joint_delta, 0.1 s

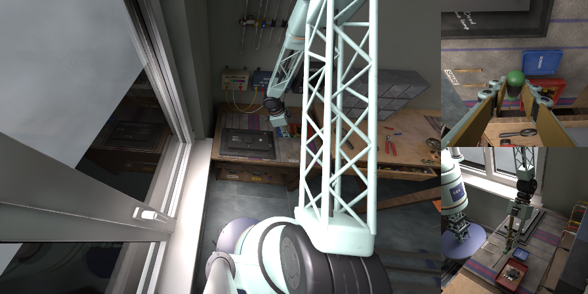R joints -1 55 116 -79 34 -4, 713 -179 89, 2 -55 -83, 99 -12 11, 32. Torso joints 211. Camera 50 216 882, 54 5 -84, 9 -100 0

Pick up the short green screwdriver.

R528444494586408507468
